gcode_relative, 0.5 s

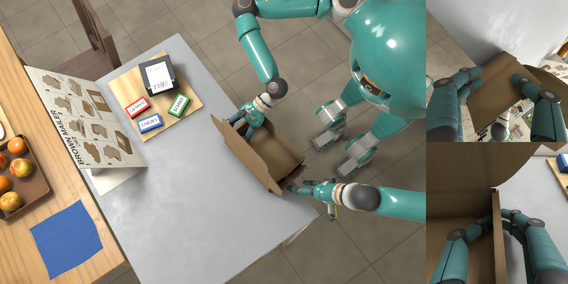R 619 -132 810, 80 4 -59, 8 -100 4, 8, tips 0 -14 145, 12 11 146, -12 11 147. L 551 150 873, 33 -59 -74, 79 -26 56, 50, tips 0 34 146, 12 -33 146, -12 -33 147. Base. Camera 850 293 2018, -13 -34 -93, -84 54 -8

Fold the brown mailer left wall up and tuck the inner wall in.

T1 G91 G1 X0.0 Y0.0 Z0.0 A0.0 B0.0 C0.0 S8.1
T1 M100 (index) 0.0 2.4 1.6
T1 M100 (middle) 0.0 3.5 1.0
T2 G91 G1 X8.9 Y-27.0 Z7.2 A10.4 B-5.4 C-4.4 S53.2
T2 M100 (thumb) 0.0 1.0 0.3
